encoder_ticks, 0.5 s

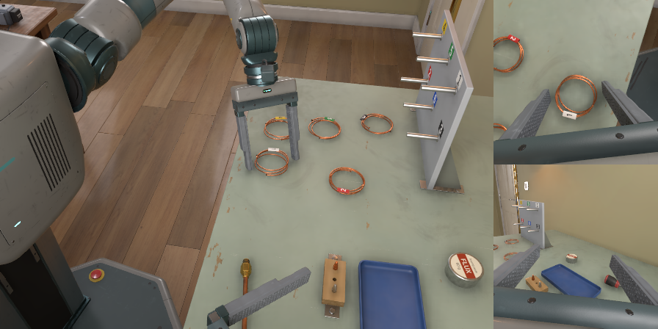R joints 33 17 -4 124 -115 69 -10, 643 -87 181, 59 80 -7, 80 -59 -6, 128. L joints -22 102 16 139 -88 52 1, 432 326 18, 27 -34 -90, -79 -61 0, 94. Torso joints 529. Camera 638 -363 685, -26 68 -69, 94 35 0
2420,2240,2004,3461,738,2835,1940,128,1797,3207,2235,3634,1045,2639,2062,94,529

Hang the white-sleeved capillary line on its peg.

2420,2240,2004,3460,738,2835,1939,128,1794,3207,2234,3631,1046,2637,2059,67,529
